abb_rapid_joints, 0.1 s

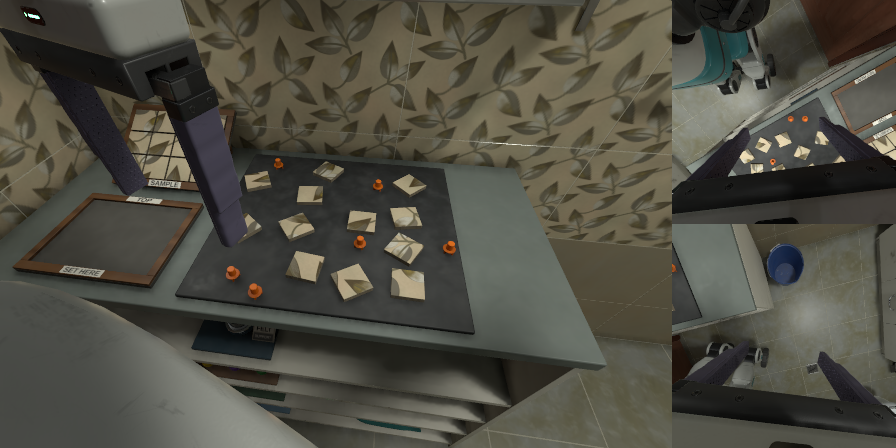R joints 136 61 -118 103 -67 98 -142, 418 -337 220, 0 0 -100, 0 -100 0, 128. L joints 8 125 30 130 -40 93 -132, 250 277 274, 0 0 -100, 0 100 0, 128. Torso joints 314. Base. Head 30 46. Camera 140 41 464, 60 35 -72, 50 -87 0
T_ROB_R: MoveAbsJ [135.5,61.1,-118.3,102.6,-67.2,97.8,-142.1], vmax, fine, tool0;
T_ROB_R: g_MoveTo 128.0;
T_ROB_L: MoveAbsJ [8.0,124.5,30.1,129.7,-39.6,92.8,-131.8], vmax, fine, tool0;
T_ROB_L: g_MoveTo 128.0;
Set_torso [314.1];
Set_base [0.0,0.0,0.0];
Set_head [29.9,45.8];

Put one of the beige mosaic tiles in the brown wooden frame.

T_ROB_R: MoveAbsJ [135.7,61.1,-118.2,102.8,-67.1,97.9,-141.9], vmax, fine, tool0;
T_ROB_L: MoveAbsJ [8.4,124.2,30.0,129.9,-39.6,93.0,-131.6], vmax, fine, tool0;
Set_base [25.8,-0.8,-5.3];
